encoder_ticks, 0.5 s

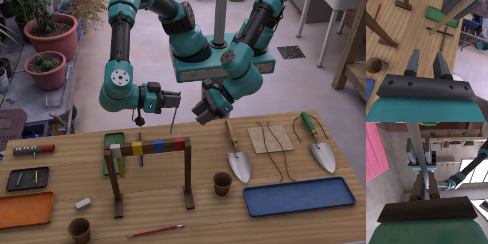R joints 16 39 70 50 93 55, 646 -310 1068, -5 96 -27, -98 -9 -15, 11. L joints -31 55 73 43 36 -85, 662 -235 1005, 11 -79 -60, -99 -13 -2, 34. Camera 1489 -413 1784, -71 11 -69, 16 99 -1
2228,2496,2845,2620,3111,2675,11,1693,2675,2875,2533,2460,1082,34

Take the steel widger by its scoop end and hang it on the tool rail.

2271,2506,2817,2732,3161,2734,1,1692,2738,2787,2644,2527,918,34
